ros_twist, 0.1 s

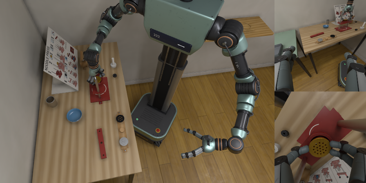R 309 -385 123, 0 0 -100, 100 -7 0, 48, tips 0 -35 133, 12 30 131, -12 30 131. L 445 301 215, 29 -86 -41, -96 -27 -11, 126, tips 0 75 145, 12 -74 147, -12 -74 147. Base. Camera 846 181 1152, -49 -23 -84, -49 87 5

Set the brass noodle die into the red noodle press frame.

right_twist: {linear: {x: -0.001, y: 0.000, z: -0.014}, angular: {x: 0.00, y: 0.00, z: 0.00}}
right_gripper: {position: 0.033}
right_thumb: {thumb_x: 0.000, thumb_y: 0.000, thumb_z: 0.000}
right_index: {index_x: 0.000, index_y: 0.000, index_z: 0.000}
right_middle: {middle_x: 0.000, middle_y: 0.000, middle_z: 0.000}
left_twist: {linear: {x: 0.000, y: 0.000, z: 0.000}, angular: {x: 0.00, y: 0.00, z: 0.00}}
left_gripper: {position: 0.126}
left_thumb: {thumb_x: 0.000, thumb_y: 0.000, thumb_z: 0.000}
left_index: {index_x: 0.000, index_y: 0.000, index_z: 0.000}
left_middle: {middle_x: 0.000, middle_y: 0.000, middle_z: 0.000}
cmd_vel: {linear: {x: 0.000, y: 0.000}, angular: {z: 0.00}}
